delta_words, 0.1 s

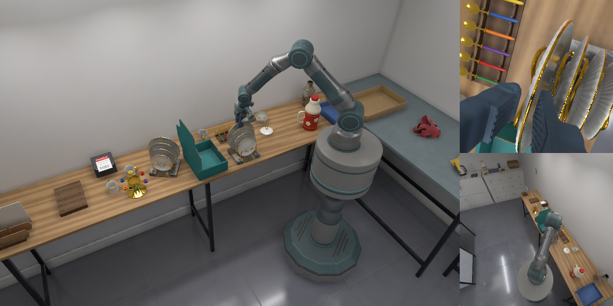R 49 1285 1628, -8 98 18, 45 20 -87, 17. Base. Camera 2283, -1 68 73, 100 1 0

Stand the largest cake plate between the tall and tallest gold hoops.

R right 1 up 13 near 3 B500500500
